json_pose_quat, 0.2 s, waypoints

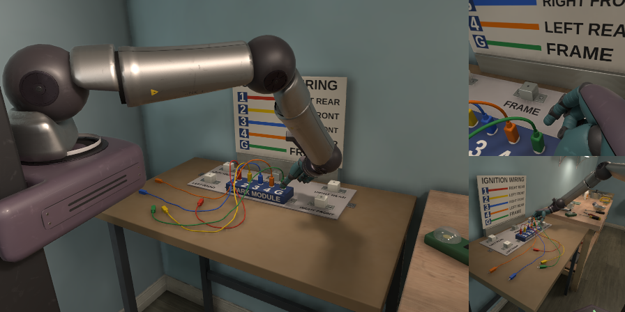R 664 -180 67, 9 66 -74, 100 -4 9, 26, tips 15 18 124, 15 76 125, 7 43 74, -10 41 65, -21 39 59. Base. Camera -294 -489 503, 84 43 -33, 44 -90 -5
{"arm": {"position": [0.664, -0.180, 0.067], "rotation": [0.218, -0.661, -0.659, -0.284], "gripper": 0.026, "thumb": [0.015, 0.018, 0.124], "index": [0.015, 0.076, 0.125], "middle": [0.007, 0.043, 0.074], "ring": [-0.010, 0.041, 0.065], "little": [-0.021, 0.039, 0.059]}, "base": [0.000, 0.000, 0.000]}

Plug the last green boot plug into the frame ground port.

{"arm": {"position": [0.654, -0.186, 0.111], "rotation": [0.219, -0.674, -0.651, -0.272], "index": [0.014, 0.076, 0.126], "ring": [-0.010, 0.040, 0.065]}}
